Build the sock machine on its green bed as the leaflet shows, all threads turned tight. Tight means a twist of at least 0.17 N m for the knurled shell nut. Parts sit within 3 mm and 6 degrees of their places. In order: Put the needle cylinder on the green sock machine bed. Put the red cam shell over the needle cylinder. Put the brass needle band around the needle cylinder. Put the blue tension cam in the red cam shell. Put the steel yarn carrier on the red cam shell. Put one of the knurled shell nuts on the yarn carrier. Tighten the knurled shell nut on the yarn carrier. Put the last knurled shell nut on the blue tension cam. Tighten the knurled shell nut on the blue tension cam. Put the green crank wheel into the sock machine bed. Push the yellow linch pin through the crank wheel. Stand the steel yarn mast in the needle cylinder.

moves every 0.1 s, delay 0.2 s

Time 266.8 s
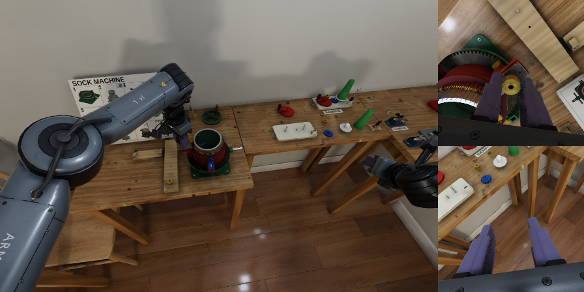C553 R623624328535567565588500453045e640565221 L464644363500600500416500554026e440561294

L500500500500448500490e501502500
L500500500500461500500
L500500500500479500500
L500500500500511500500
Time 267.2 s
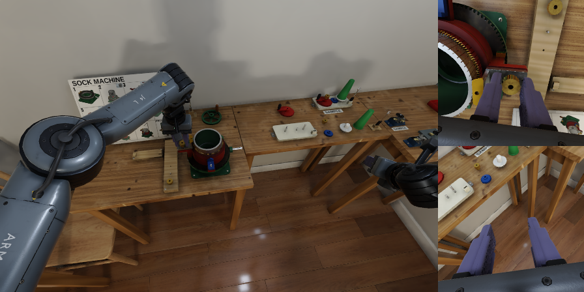C553 R623624328535567565588500453045e640565221 L464644363500600500402500479026e440562294

L500500500500540500500e497489499
L500500500500552500500
L500500500500555500500
L500500500500555500493
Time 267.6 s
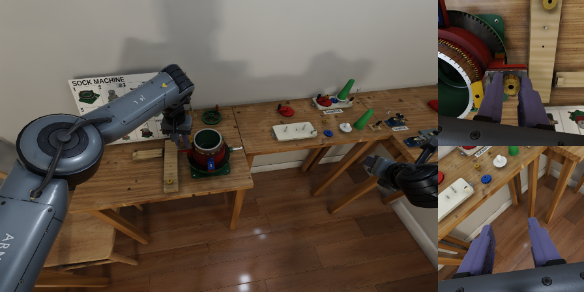C553 R623624328535567565588500453045e640565221 L464644363500600500407500537022e440559294

L500500500500554500504e501495499
L500500500500554500500e501500500
L500500500500554500500e501501500
L500500500500554500500e501501500
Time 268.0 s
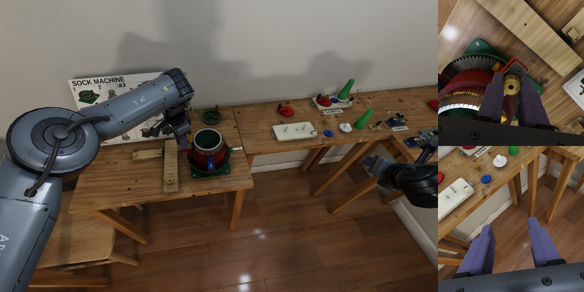C553 R623624328535567565588500453045e640565221 L464644363500600500456500590022e439557293

L500499500500555500500e501500500
L500499500500555500500e501499500
L500499500500555500500e501500500
L500499500500554500500e501500500
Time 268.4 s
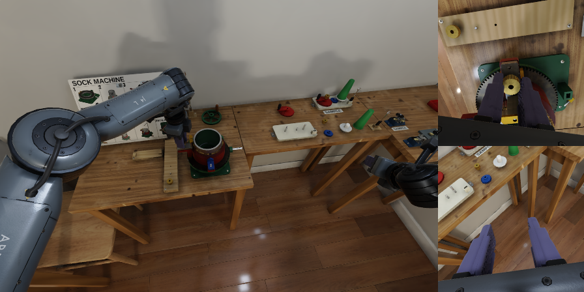C553 R623624328535567565588500453045e640565221 L464644363500600500537500593022e440557293

L500499500500554500500e500500500
L500499500500555500500e500500500
L500499500500555500500
L500499500500554500500e499499500
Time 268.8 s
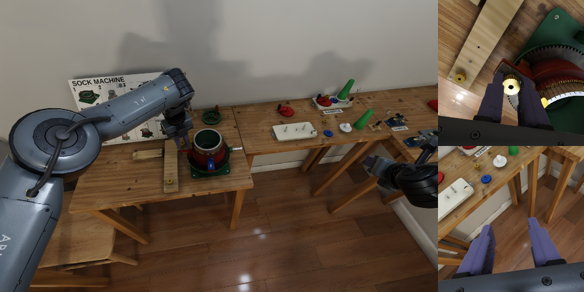C553 R623624328535567565588499453045e640565221 L464644363500600500594500534022e440557293

L500499500500555500500e501501500
L500499500500555500500e500500500
L500499500500555500500e500500500
L500499500500554500500e500501500
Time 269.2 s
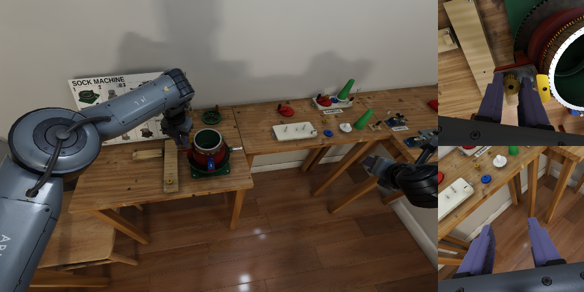C553 R623624328535567565588500453045e640565221 L464644363500600500588500453022e440556293

L500499500500554500500e500500500
L500499501500555500500e500499500
L500499501500555500500e500499500
L500499500500554500500
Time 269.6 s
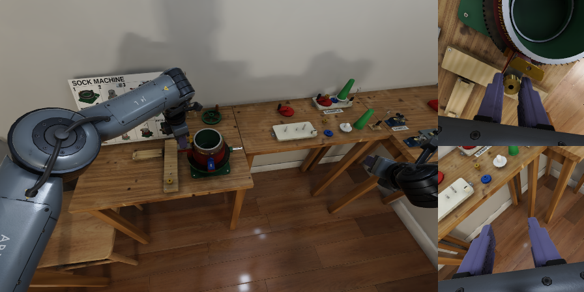C553 R623624328535567565588500453045e640565221 L464644363500600500524500403022e440557293

L500499500500552500510
L500499500500540500504
L500499500500525500500
L500499500500511500500
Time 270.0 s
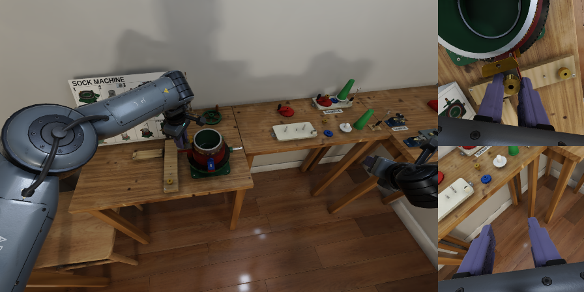C553 R623624328535567565588500453045e640565221 L464644363500600500453500412022e440553293

L500499500500503500500
hold
hold
hold
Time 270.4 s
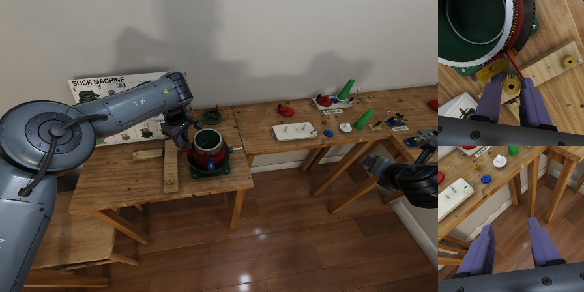C553 R623624328535567565588500453045e640565221 L464644363500600500443500418026e440552292

hold
L500500500500476500500
L500500500500453500500
L500500500500446500500
L500500500500446500500
L500500500500446500500
